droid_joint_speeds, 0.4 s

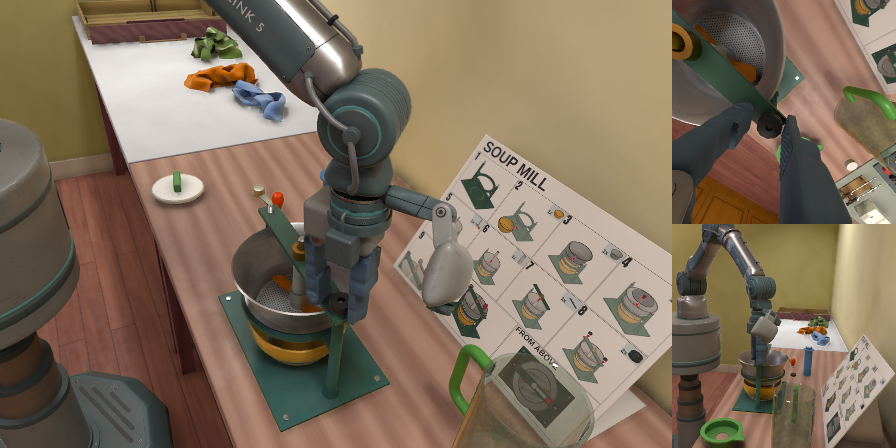R joints 72 49 78 -1 50 102, 237 -642 974, 0 -6 -100, 11 -99 6, 39. Torso joints 256. Camera -125 -854 1413, 66 45 -60, 61 -79 8

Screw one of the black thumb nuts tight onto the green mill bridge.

[-0.01, -0.01, 0.02, 0.16, 0.02, -2.26, 0.57, 0.000]
